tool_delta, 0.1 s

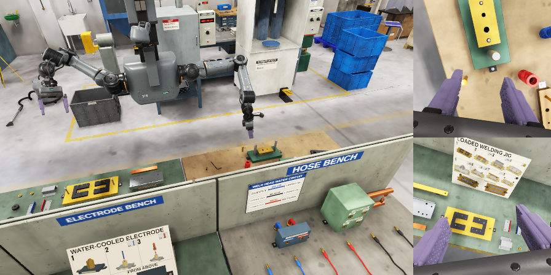R -788 628 1034, 15 81 -57, -77 -26 -58, 94. L 280 1021 1316, 21 98 -3, -15 0 -99, 56. Base. Camera 2072, -2 62 78, 100 3 0

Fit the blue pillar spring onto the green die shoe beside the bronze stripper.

R500500500 L531545506496509514500 B500500500
